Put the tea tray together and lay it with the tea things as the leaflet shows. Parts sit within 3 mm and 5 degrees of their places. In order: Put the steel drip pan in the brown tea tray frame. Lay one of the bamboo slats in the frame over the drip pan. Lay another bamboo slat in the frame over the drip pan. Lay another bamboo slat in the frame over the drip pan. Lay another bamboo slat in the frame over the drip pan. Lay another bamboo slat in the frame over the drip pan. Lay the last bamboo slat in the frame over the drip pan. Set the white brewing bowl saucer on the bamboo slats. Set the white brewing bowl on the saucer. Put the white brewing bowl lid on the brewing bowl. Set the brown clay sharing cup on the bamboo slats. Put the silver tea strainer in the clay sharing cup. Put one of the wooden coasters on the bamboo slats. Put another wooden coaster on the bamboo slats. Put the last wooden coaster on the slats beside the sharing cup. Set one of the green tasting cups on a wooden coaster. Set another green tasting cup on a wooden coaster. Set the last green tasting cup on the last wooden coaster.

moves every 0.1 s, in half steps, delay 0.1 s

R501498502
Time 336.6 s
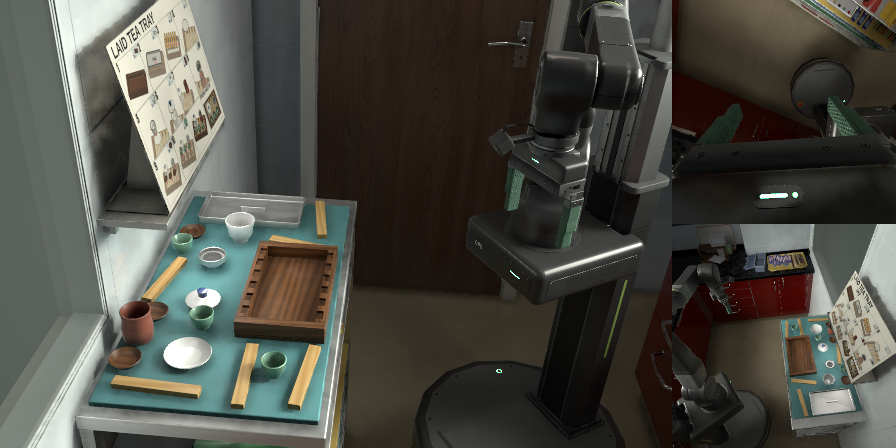C531 R584646493500600500456500590110e618563576

B503502500
B511507500
B521515500
B532522499
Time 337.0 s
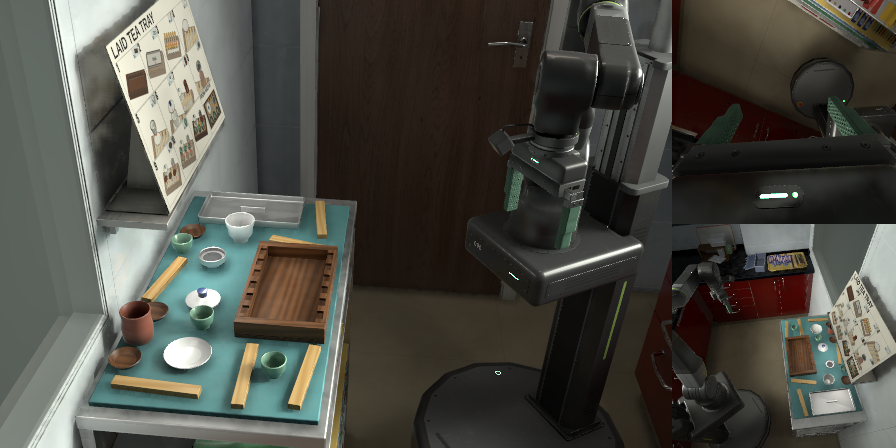C531 R582645490500600500456500590110e616563571

B540528499
B547533499
B550536500
B552536500
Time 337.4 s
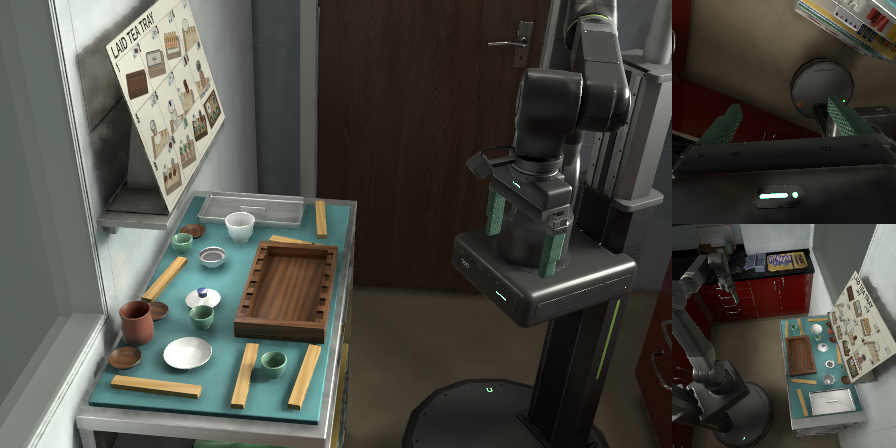C531 R570646468500600500456500590110e604563550

R499500502 B552536499
B549534499
B543530499
B536525499
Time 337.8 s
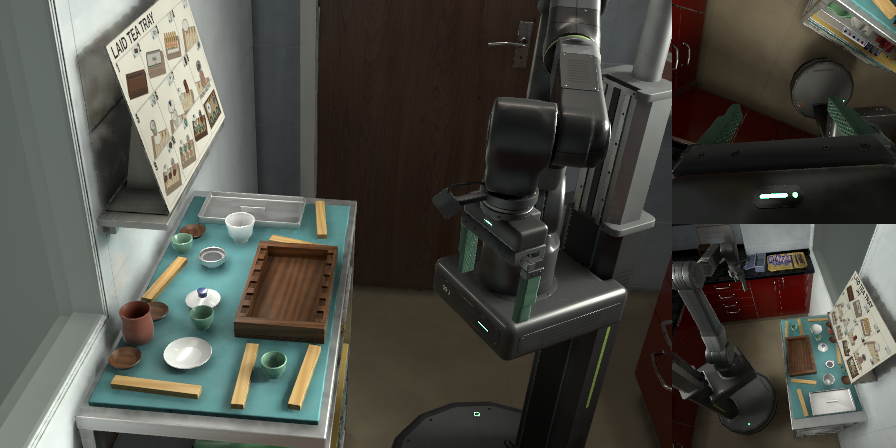C531 R557646445500600500456500590110e592563528

B527519500
B517512500
hold
hold
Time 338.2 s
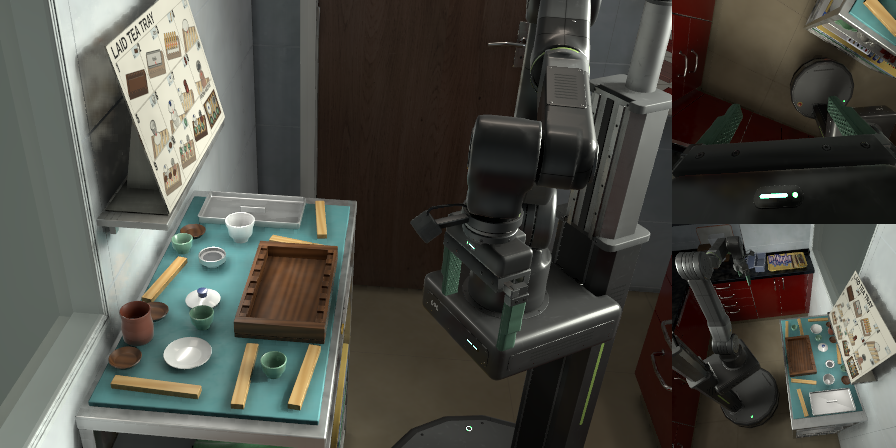C531 R552646437500600500457500590110e587563520

B500500500
R500502500
R498512499e499510498
R499520502e500522500
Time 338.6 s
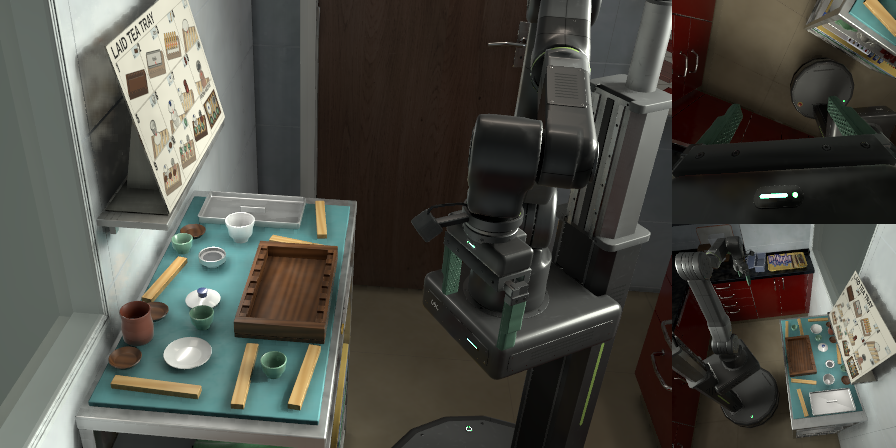C531 R552647437500600500456500590110e587563519

R501526504e500532500
R501534502e500538500
R501544502e499542498
R499554502e499544496
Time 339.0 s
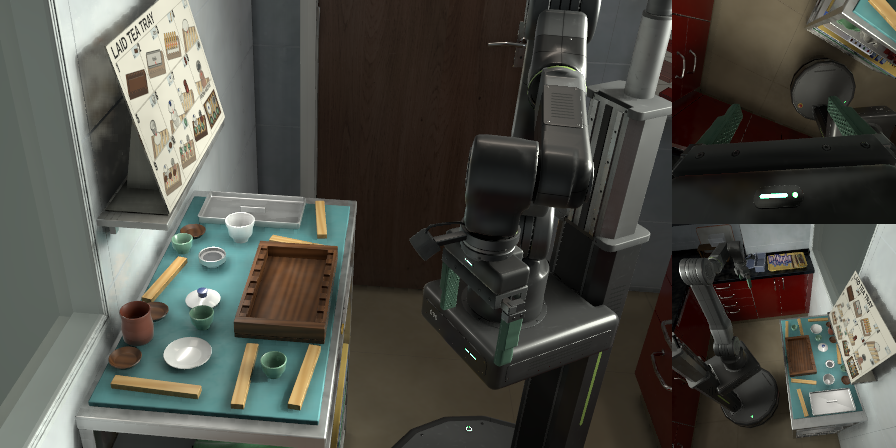C531 R552655437500600500456500590110e587571519

R499550502e499544496
R501542502e500542500
R501538502e500542500
R501540502e500542500
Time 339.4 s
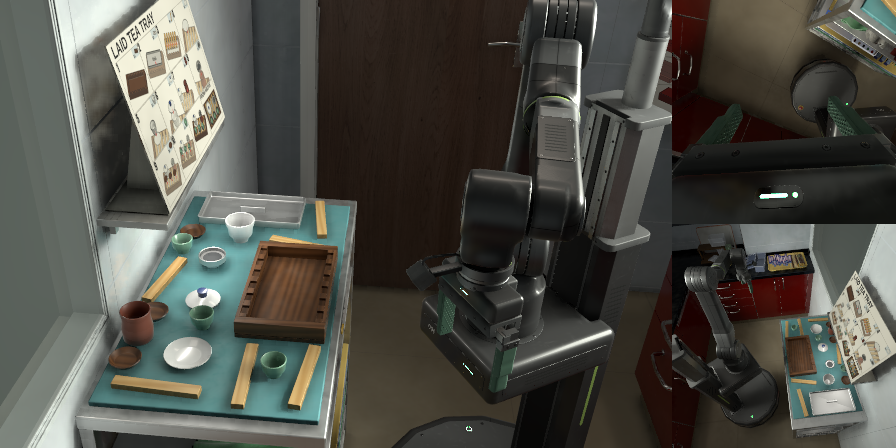C531 R552665437500600500456500590110e587580519

R499542502e500542500
R499540502e500542500
R501540502e500542500
R501540502e500542500
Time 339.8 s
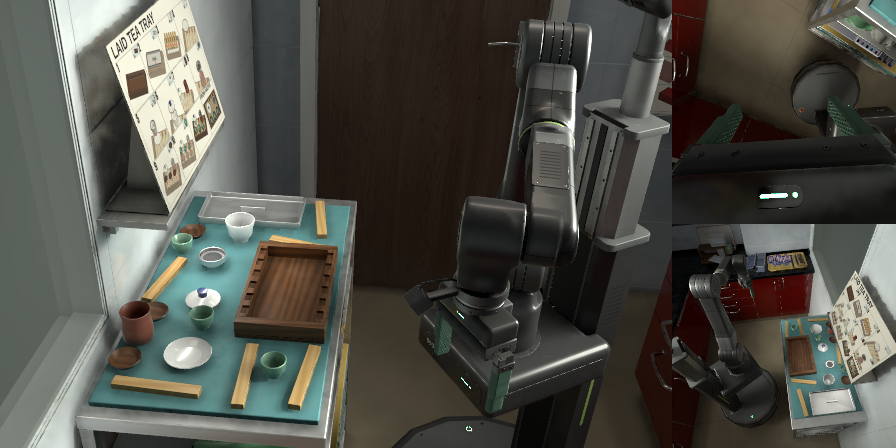C531 R552674437500600500457500590110e587590519

R501540502e500542500
R499542502e500542500
R501540502e500542500
R501540502e500542500
